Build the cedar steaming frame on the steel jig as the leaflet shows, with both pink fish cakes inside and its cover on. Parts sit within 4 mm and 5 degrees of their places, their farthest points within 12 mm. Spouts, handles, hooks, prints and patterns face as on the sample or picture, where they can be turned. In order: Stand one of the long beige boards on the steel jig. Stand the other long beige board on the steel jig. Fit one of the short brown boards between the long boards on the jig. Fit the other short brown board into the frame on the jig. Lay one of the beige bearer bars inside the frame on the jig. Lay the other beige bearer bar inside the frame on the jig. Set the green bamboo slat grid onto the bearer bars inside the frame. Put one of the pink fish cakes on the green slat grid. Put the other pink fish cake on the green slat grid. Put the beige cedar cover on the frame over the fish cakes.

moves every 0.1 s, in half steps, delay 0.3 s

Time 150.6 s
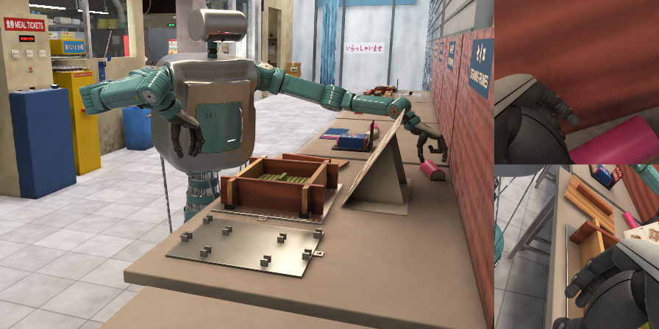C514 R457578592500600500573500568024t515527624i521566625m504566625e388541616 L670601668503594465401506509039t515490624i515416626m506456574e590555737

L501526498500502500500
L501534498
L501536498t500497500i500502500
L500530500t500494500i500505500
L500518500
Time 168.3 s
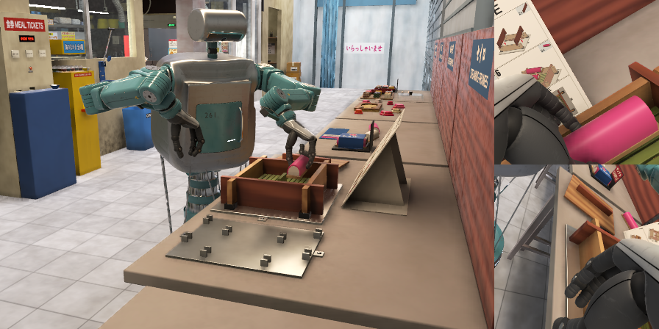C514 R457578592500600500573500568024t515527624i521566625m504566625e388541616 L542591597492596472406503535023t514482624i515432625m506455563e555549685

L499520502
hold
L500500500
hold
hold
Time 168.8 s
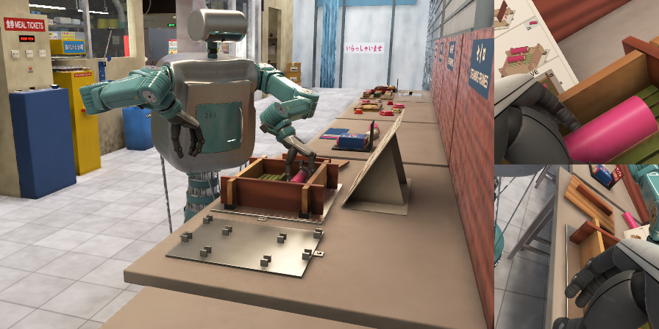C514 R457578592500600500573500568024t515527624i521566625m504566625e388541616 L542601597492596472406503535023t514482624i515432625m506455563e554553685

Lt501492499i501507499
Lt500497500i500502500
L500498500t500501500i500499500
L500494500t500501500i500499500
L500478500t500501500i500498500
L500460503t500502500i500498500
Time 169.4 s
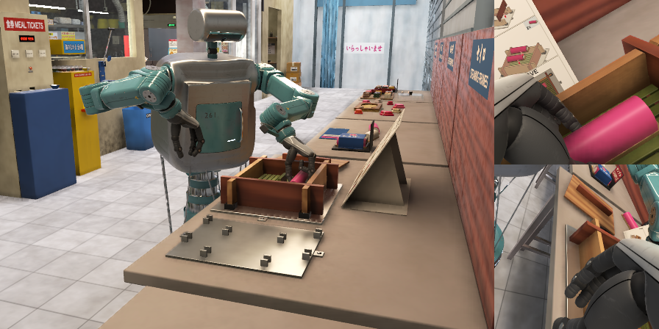C514 R457578592500600500573500568024t515527624i521566625m504566625e388541616 L542601597492596472406503535025t514483625i515432625m506455563e554553685

L505440510t500504500i500494500m500500502
L516432521t501500500i500495500m500501506
L534446547503498500500t501504500i500491500m500502507e552474528
L550470574504496501500t501505500i500491500m500501507e571486546
L558484586504494501500t500504500m500500505e576498562
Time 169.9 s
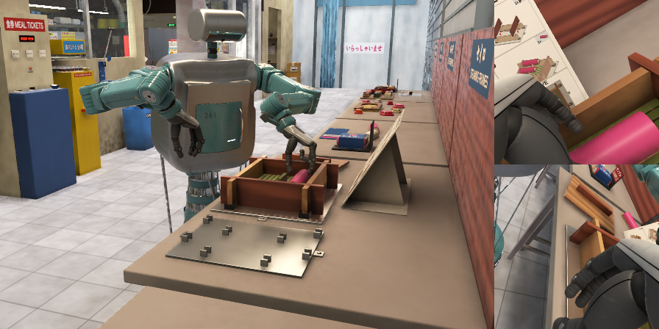C514 R457578592500600500573500568024t515527624i521566625m504566625e388541616 L543589599492596472406503535031t514487625i515425625m506456565e557548686

L559490589504494501500m500499504e570502566
L557494590506494500500e564502570
L556498592506494500500e559500573
L556500592507494501500
L557500590507492501500
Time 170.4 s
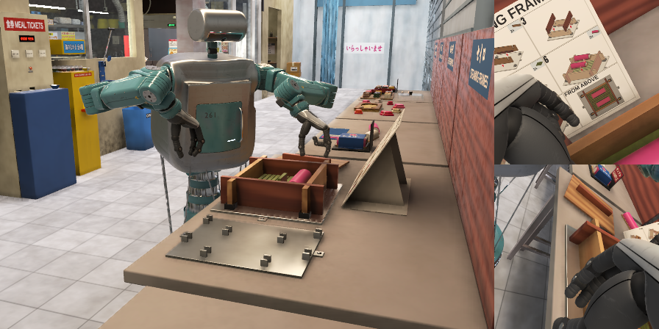C514 R457578592500600500573500568024t515527624i521566625m504566625e388541616 L558583621493596474405502531039t515491625i515417625m506456574e576547702

L557502590507492501500
L556504589507492501500
L557506590510490501500e533490582
L559506589510490501500e527486583
L560508584508490499500e520488585
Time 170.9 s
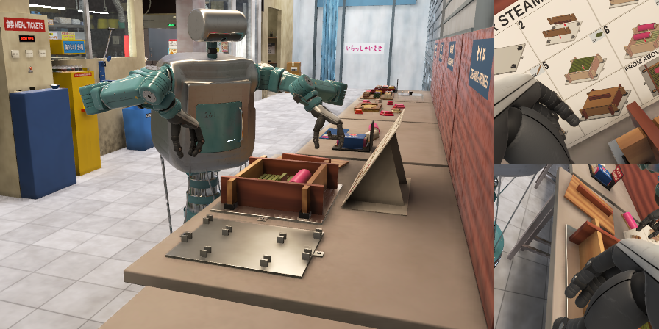C514 R457578592500600500573500568024t515527624i521566625m504566625e388541616 L571583643494597478403500525040t515491625i515417625m506456574e586547719

L562512581508490499500
L566514579508488499500
L572516576511488499500
L577518567511490499500
L583522560508490499500
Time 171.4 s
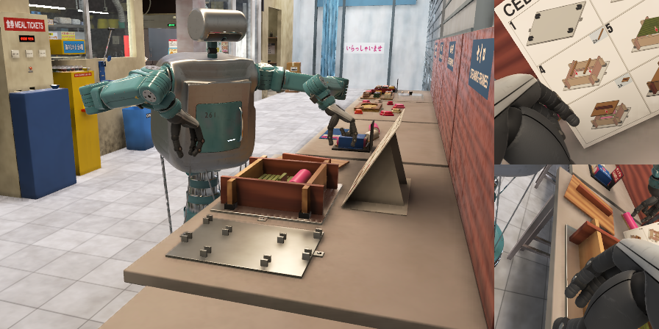C514 R457578592500600500573500568024t515527624i521566625m504566625e388541616 L590586668497599486401499515040t515491625i515417625m506456574e593544747

R500500500 L589524549508488499500
L594526537510488498500
L599528526508490496500
L598528517508490496500e501498496
L590530511507492498500
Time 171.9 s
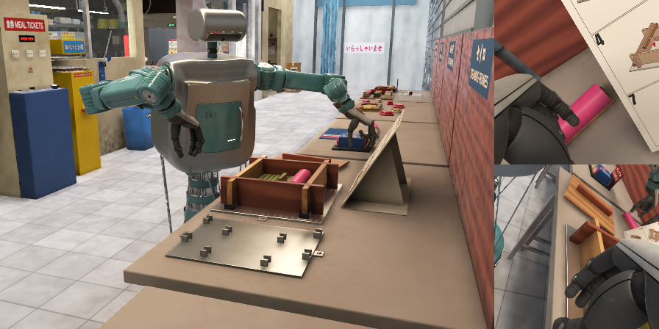C514 R457578592500600500573500568024t515527624i521566625m504566625e388541616 L613592683498600495400498504040t515491625i515416625m506456574e593543761

L578530503504494498500
L551530498503496497500
L524526497
L507516498
hold
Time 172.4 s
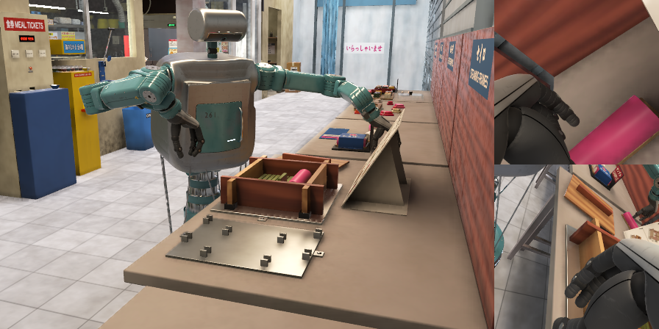C514 R457578592500600500573500568024t515527624i521566625m504566625e388541616 L634600687500600500400500498040t515491625i515416625m506456574e593544758

hold
hold
L500512497
L503524497
L503534497
L501536498t501497500i501503500
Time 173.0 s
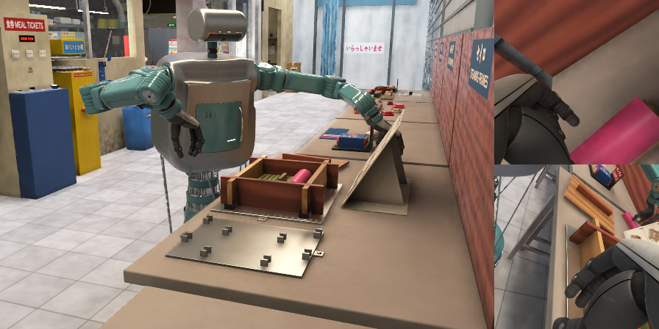C514 R457578592500600500573500568024t515527624i521566625m504566625e388541616 L635602686500600500400500498040t515491625i515416625m506456574e593545757

L500530500t501495500i501505500
L500518500t500495500i500505500
L500508500t500496500i500505500
Lt500496500i500505500
Lt500502500i500505500
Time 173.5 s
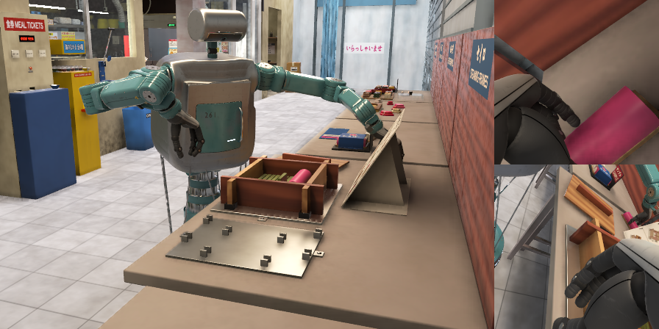C514 R457578592500600500573500568024t515527624i521566625m504566625e388541616 L636610686500600500400500498035t515488625i515420625m506456574e593548755

Lt500501500i500501500
Lt500496499i500504499m500500499
Lt501491499i501508499m500500497
Lt501490499i501509499
L500500500t500490499i501510499m500500497
Lt500490499m500500497
L500502500t500490499i501509498m500500497
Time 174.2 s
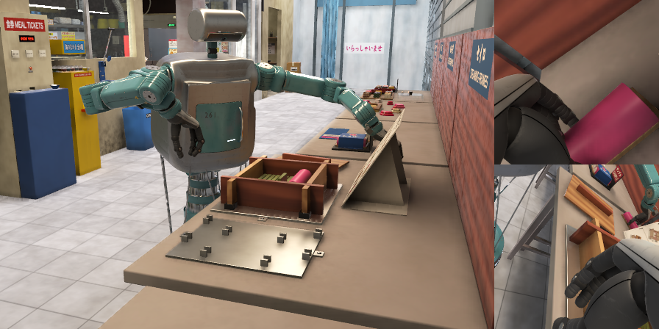C514 R457578592500600500573500568024t515527624i521566625m504566625e388541616 L636611686500600500400500498028t515484624i515426625m506456571e593548755

Lm500500497
L500500500
Lm500500497
hold
Lm500500497
Lt501491499i501509499
hold
L500498500
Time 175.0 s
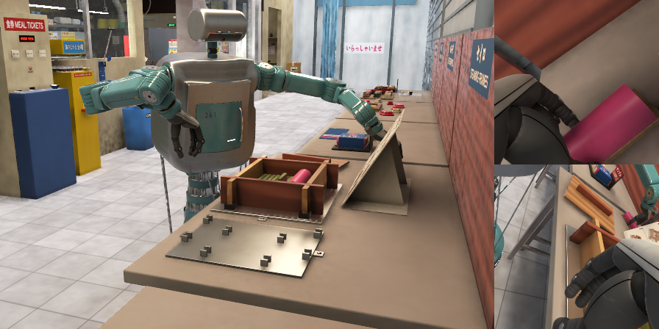C514 R457578592500600500573500568024t515527624i521566625m504566625e388541616 L636611686500600500400500498024t515481624i516429625m506456565e593548755

L500496500
L500492500m500499499
L500488500
L500482500t501490498i500510498
L500480500
L500484500
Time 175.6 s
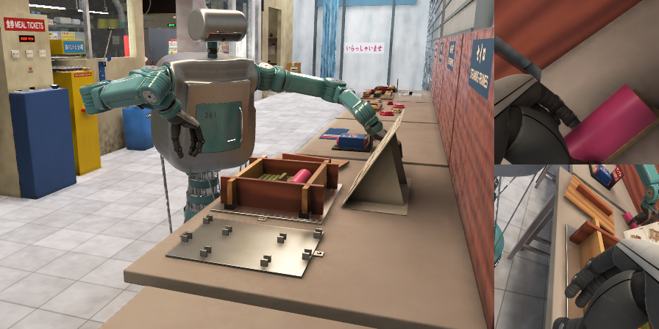C514 R457578592500600500573500568024t515527624i521566625m504566625e388541616 L636610686500600500400500498024t515481624i516430625m506455563e593548755

hold
hold
hold
L487488510
L470478520500502500500
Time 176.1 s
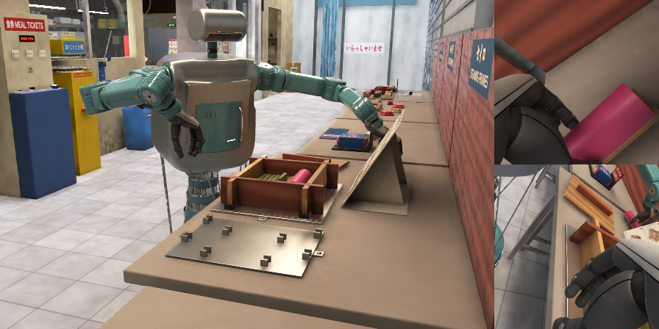C514 R457578592500600500573500568024t515527624i521566625m504566625e388541616 L636607686500600500400500498023t516480624i515430625m506455563e593547756

L450464531500506500500
L432454537500508500500
L419450534502508501500
L410450523502510501500
L405450507502510501500
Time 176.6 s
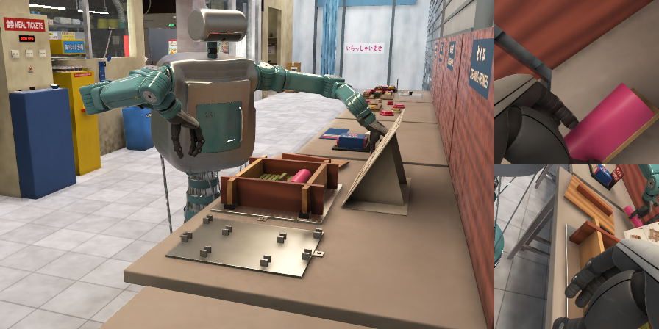C514 R457578592500600500573500568024t515527624i521566625m504566625e388541616 L628602691501600500400501501023t516480624i515430625m506455563e592545762

L404454493500510503500
L404462474500512503500t499491499e509496468
L406468460502512501500e512504439
L410472445502512501500e511510415
L414478435502510501500e510514404
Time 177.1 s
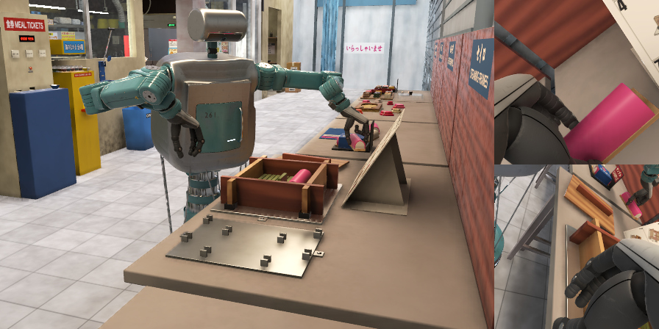C514 R457578592500600500573500568024t515527624i521566625m504566625e388541616 L601589692500600500401500511023t516480624i515430625m506455563e592540767

L420484427502510501500e504510393
L424486423502510501500e496494390
L428488421499510502500e490472394
L429490419499510502500e481456395
L431494418500508500500e473450396
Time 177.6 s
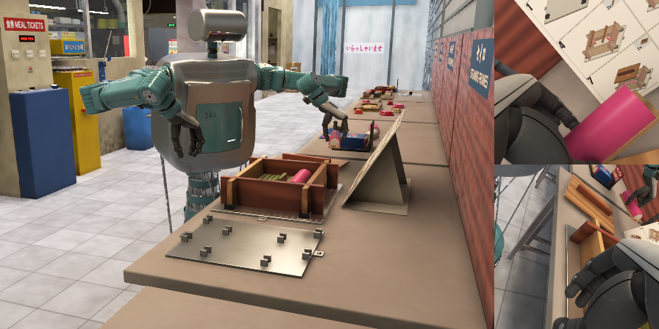C514 R457578592500600500573500568024t515527624i521566625m504566625e388541616 L581584677500600501402500520023t515480624i515430625m506455563e594543747

L432494416500508500500e463446398
L433496415500506500500e455442404
L435496416499506502500e444446408
L435494416499506502500e441462418
L433496418499506502500e438486424
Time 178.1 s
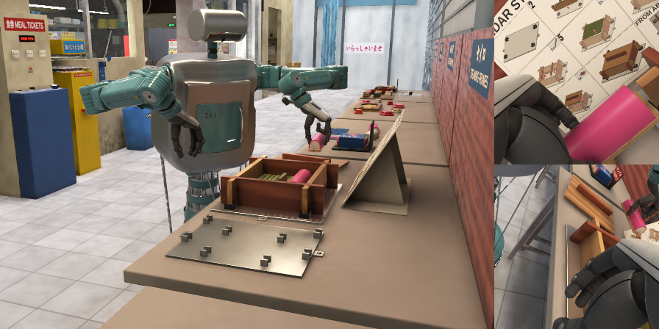C514 R457578592500600500573500568024t515527624i521566625m504566625e388541616 L560583653500600501404500528023t515480624i515430625m506455563e585529713

L433496418498506499500
L431498418
L429498419499504502500
L427498423499504502500
L425498424
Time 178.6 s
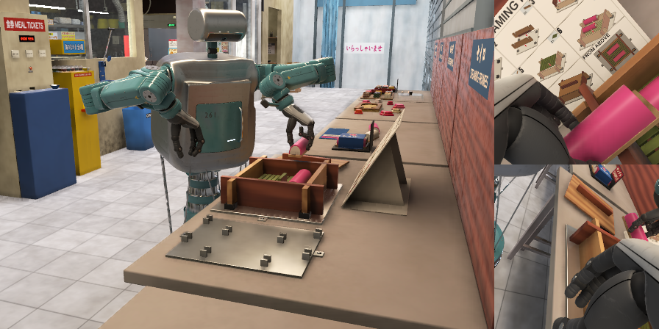C514 R457578592500600500573500568024t515527624i521566625m504566625e388541616 L542582630500600501405500532023t515480624i515430625m506455563e566525692

L424498426498502499500
L428502434
L436506446499502502500
L459514468499502502500
L482520485
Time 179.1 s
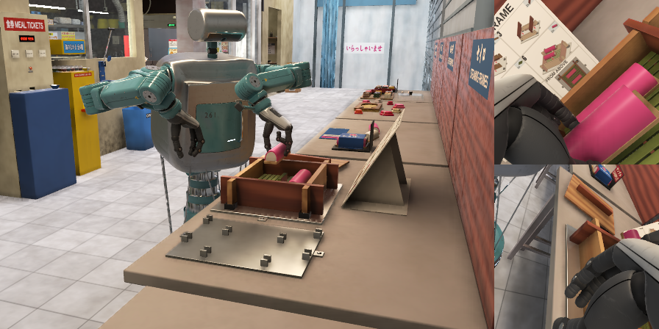C514 R457578592500600500573500568024t515527624i521566625m504566625e388541616 L524582612500600501406500534023t515480624i515430625m506455563e546528680

L497514495
hold
hold
L502506501500498500500
L503516500499496502500
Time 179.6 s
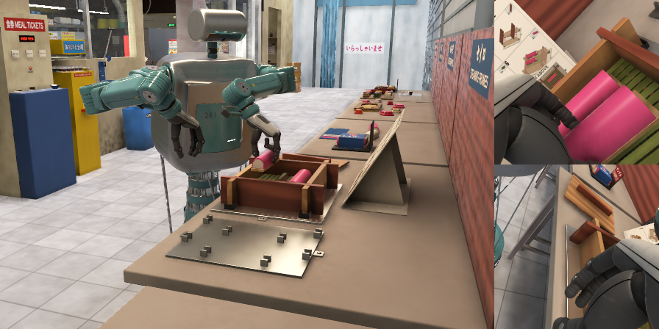C514 R457578592500600500573500568024t515527624i521566625m504566625e388541616 L516586605500600501406499535023t514480624i515430625m506455563e532532675

L503532500499496502500e500532497
L500544500500498500500e497544500
L500552500
L500548500
L500536500
L500520500
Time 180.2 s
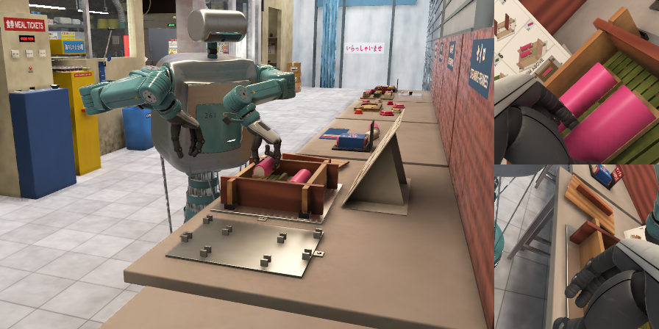C514 R457578592500600500573500568024t515527624i521566625m504566625e388541616 L517594605499600501406499533023t515480624i515430625m506455563e532540675

L500508500
Lt501490498
hold
hold
Lt501495499i501504499
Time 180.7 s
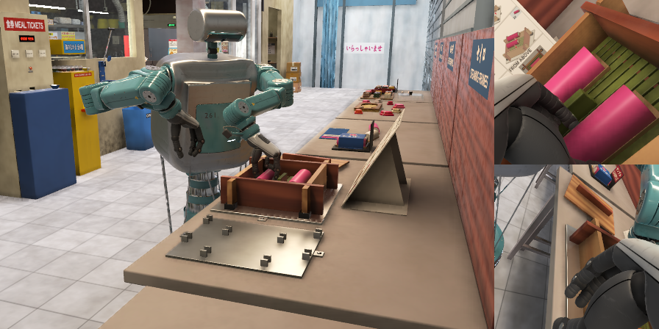C514 R457578592500600500573500568024t515527624i521566625m504566625e388541616 L517601605499600501406499533023t514480624i515430625m506455563e531543675

Lt500501500i500501500
L500496500t500501500i500499500
L500492500t500502500i500499500
L500472500t500502500i500498500
L502448501t500502500i500498500
L502436501t500503500i500494500m500501504
L499440502t500502500m500501506
L497462500m500500506
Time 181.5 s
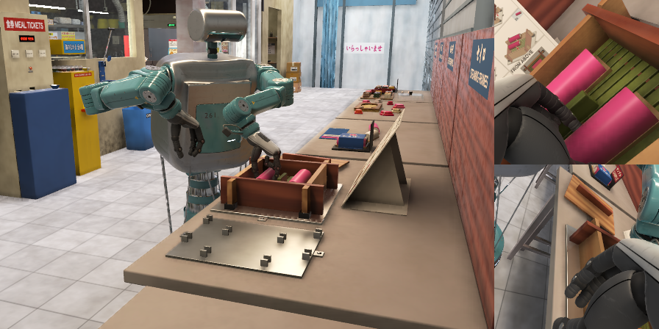C514 R457578592500600500573500568024t515527624i521566625m504566625e388541616 L517597605499600500406499533027t515483624i515428625m506455563e532540675

L500486500m500500506
Lm500500505
Lm500501504
Lt501499500
Lt501502501i501495501m500500505
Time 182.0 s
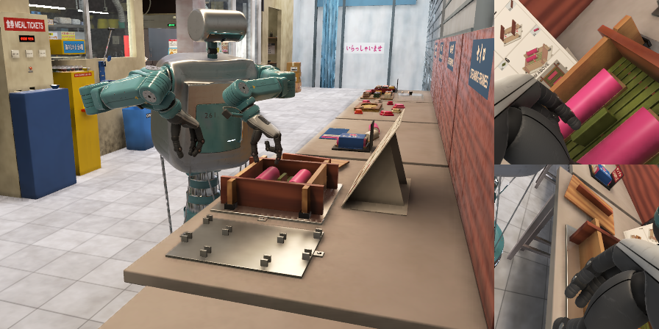C514 R457578592500600500573500568024t515527624i521566625m504566625e388541616 L517587605499600501406499533031t514485624i515422625m506456571e533536675

Lt500511501i502487501m499498520
Lt500520500i505478500m498477542
Lt500520499i505479499m498445545
Lt500517498m499447529
Li502495498m500465508
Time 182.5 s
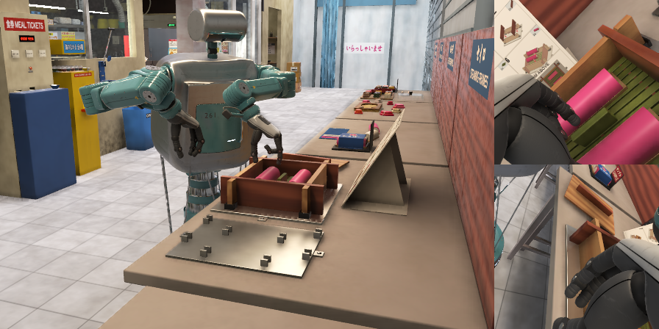C514 R457578592500600500573500568024t515527624i521566625m504566625e388541616 L517587605499600501406499533050t515496625i517408627m505453597e533536675

Li501497499m500483499
Lm500491499
hold
hold
hold
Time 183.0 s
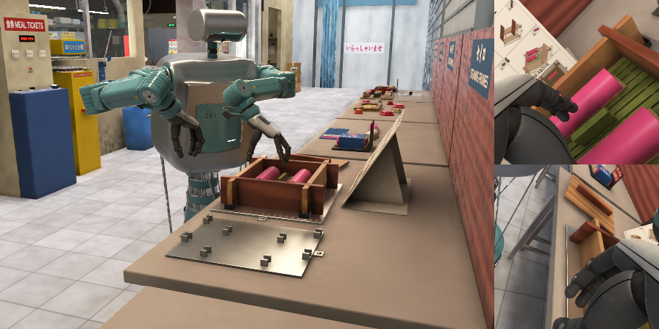C514 R457578592500600500573500568024t515527624i521566625m504566625e388541616 L517587605499600501406499533096t515512623i521396625m504396625e533536675

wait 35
L512498513500504500500t500493502i500502501m500502500
L529496527500508500500t500487502i500508501m500508500
L545494543500518500500t500484501i500512501m500512500
L551494554500528500500i500512500m500512500
L550494558502534501500t500491499i500510499m500512500
L546496560502536501500t500489500i500510500m500512500
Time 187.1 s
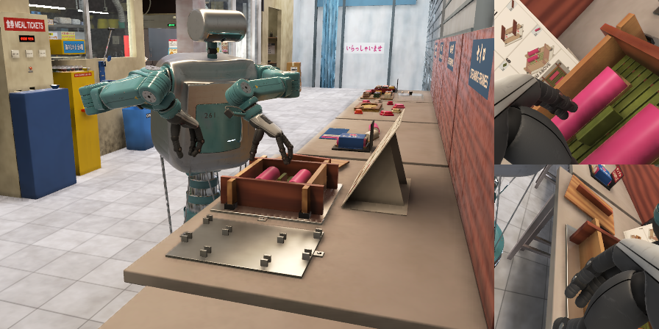C514 R457578592500600500573500568024t515527624i521566625m504566625e388541616 L521586609499600500407499537088t515503625i521402626m504399625e544536678

L543496560502536501500t500486500i500511500m500512500e587490561
L542496559500536500500t500487500i500512500m500512500e581488565
L541498560500538500500t500490500i500512500m500512500
L539500562502538501500t500501500i500501500m500501500
L538500563503536500500t500497499i500503499m500501499
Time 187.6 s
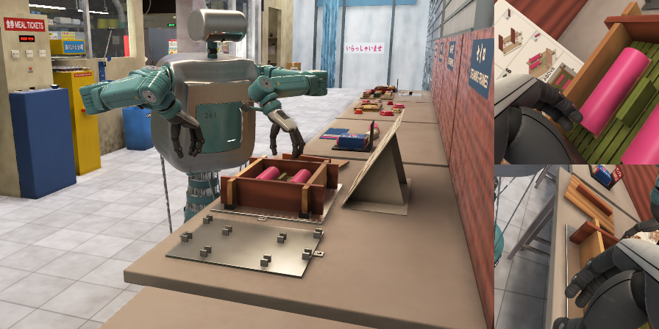C514 R457578592500600500573500568024t515527624i521566625m504566625e388541616 L534585625499600500424499564050t515484624i521420626m504419625e570534694

L537500562503536500500t500498500i500504500m500505500
L537500562502538501500m500505500
L535500564500538500500t500498500m500504500e547496600
L534502565500536500500t500497500i500502500m500501500e538494600
L534502565500536500500t501493499i500504499m500502500
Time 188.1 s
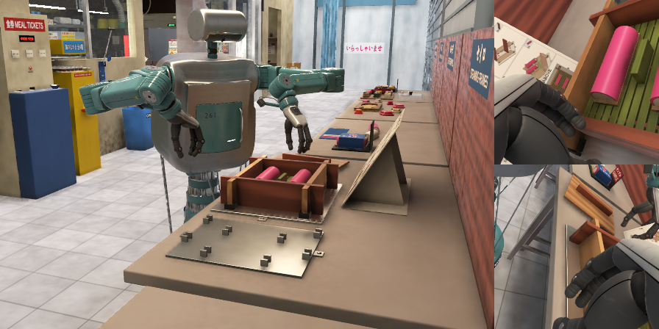C514 R457578592500600500573500568024t515527624i521566625m504566625e388541616 L544585642500600501451499587034t515478624i521429625m504428625e587534717

L534504565502536501500t500499500i500501500m500501500
L531504565502538501500i500499500
L527506567500538500500
L527506567500536500500
L527508567500536500500t500501500
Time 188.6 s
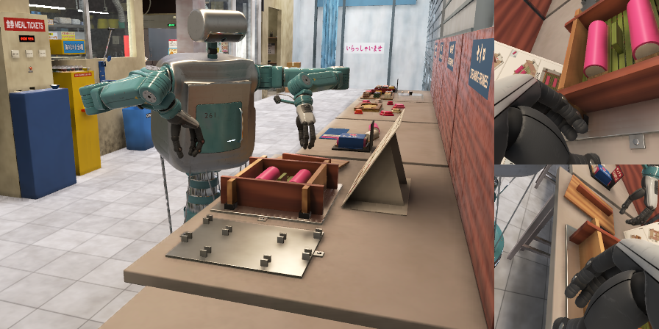C514 R457578592500600500573500568024t515527624i521566625m504566625e388541616 L553585659500600500483499599027t515473624i521432625m504431625e594534745

L526510569500538500500
L520512569500538500500
L517514569500538500500
L513518568501538498500
L507522569501538498500
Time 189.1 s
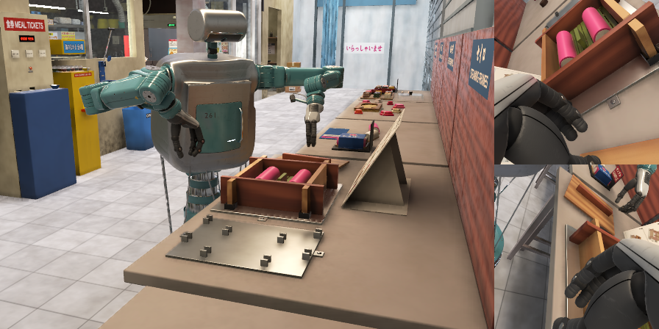C514 R457578592500600500573500568024t515527624i521566625m504566625e388541616 L560587678500600500518500598030t515476624i521431625m504431625e591535771

L496532567502534501500
L485540561502526501500
L484536541500516500500
L487528518501508498500
L493516505
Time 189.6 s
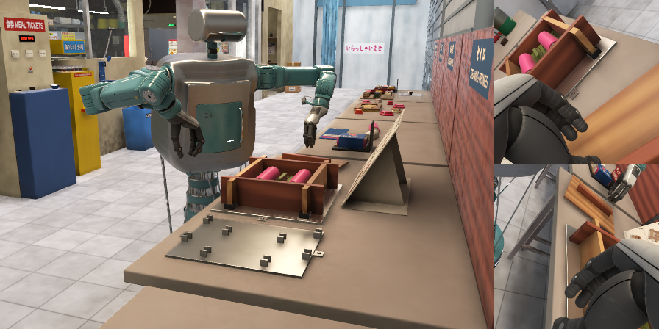C514 R457578592500600500573500568024t515527624i521566625m504566625e388541616 L562593695500600500546501589030t515476624i521431625m504431625e585535785

hold
hold
hold
L500512497
L500524497
L500534500
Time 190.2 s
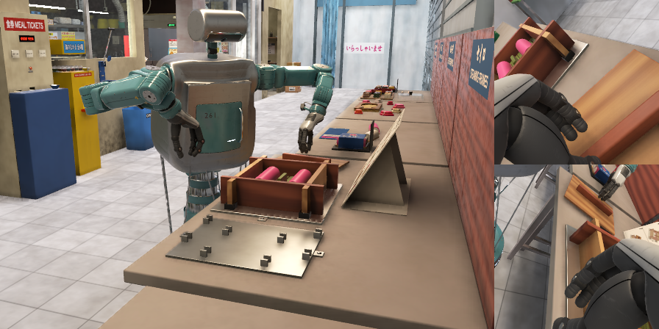C514 R457578592500600500573500568024t515527624i521566625m504566625e388541616 L559599700500600500553500585030t515476624i521431625m504431625e584535788

L500536500t500498500i500503500m500502500
L500530500t500492500i500508500m500508500
L500518500t500489500i500511500m500512500
L500508500t500498500i500502500m500501500
Lt501490497i500506498m500502499
